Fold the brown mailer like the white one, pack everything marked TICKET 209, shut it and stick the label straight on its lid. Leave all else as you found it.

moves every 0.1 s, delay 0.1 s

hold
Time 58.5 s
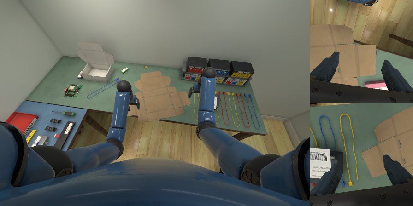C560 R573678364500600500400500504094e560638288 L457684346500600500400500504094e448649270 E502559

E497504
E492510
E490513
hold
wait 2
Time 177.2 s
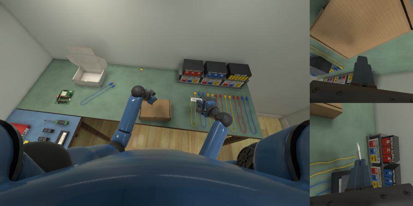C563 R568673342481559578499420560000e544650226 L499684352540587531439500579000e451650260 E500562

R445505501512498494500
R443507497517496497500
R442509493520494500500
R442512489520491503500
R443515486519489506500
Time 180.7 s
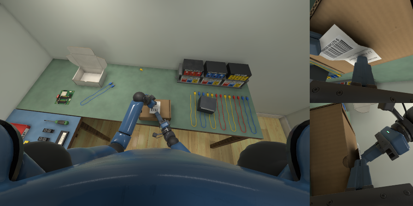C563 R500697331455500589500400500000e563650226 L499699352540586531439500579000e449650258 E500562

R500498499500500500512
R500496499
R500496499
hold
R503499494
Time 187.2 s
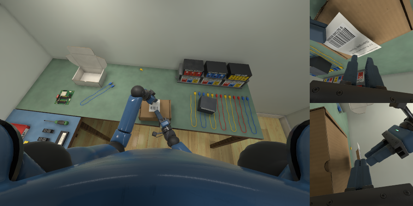C563 R500688330455500589500400500000e566648220 L499684351540587530439500579020e450650259 E500562

R500499499
L499500501
hold
hold
hold
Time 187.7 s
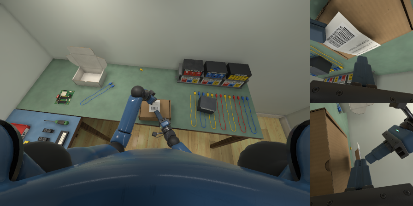C563 R500688330455500589500400500000e566648221 L499684351540587531439500579000e450650259 E500562

hold
hold
R500500499
L501500500
hold
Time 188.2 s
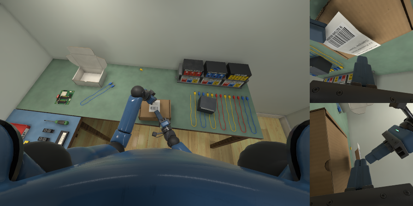C563 R500688330455500589500400500000e566648221 L499684352540587531439500579000e450650260 E500562

hold
hold
R500510500500502500500
R501519501500504499500 L500501500
R500520501 L499509500
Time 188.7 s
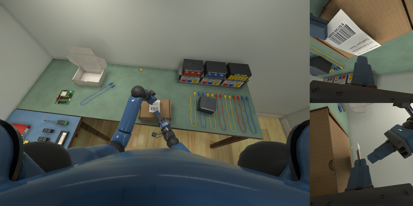C563 R500691330457500590500400500000e566648222 L499684352540587531439500579000e450650260 E500562

R500516500500501500500 L499518500
R500509499 L500522499
L500522499
L500519500
L500516500
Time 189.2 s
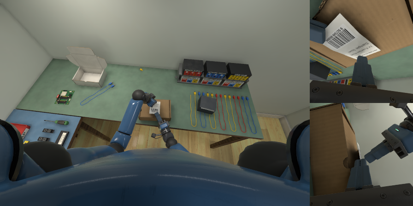C563 R500697330459500591500400500000e564649226 L499695351540587530439500579000e449650258 E500562

L500514500
L500511500
L500506500
hold
hold
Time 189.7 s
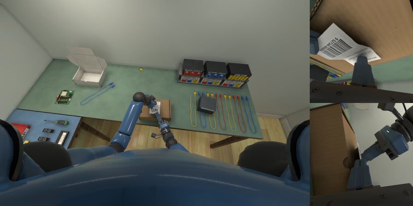C563 R500697331459500591500400500000e564649226 L499699352540586531439500579000e449650258 E500562

R500497500500500500514
R500495500
R500496499
hold
hold
